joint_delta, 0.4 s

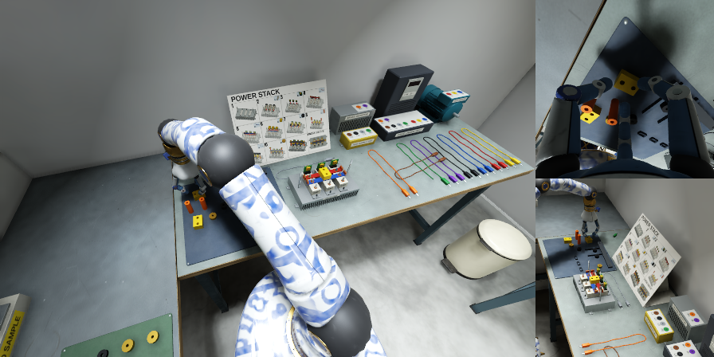R joints -33 49 -5 68 5 62 103, 563 296 55, 0 1 -100, 26 -97 -1, 42, tips 0 -29 147, 25 15 147, -25 15 147. Torso joints 523. Base. Camera 16 135 691, 64 -13 -76, -20 -98 0

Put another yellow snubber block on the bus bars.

R507519503509503475488504t500498500i502501500m498501500 B500500500
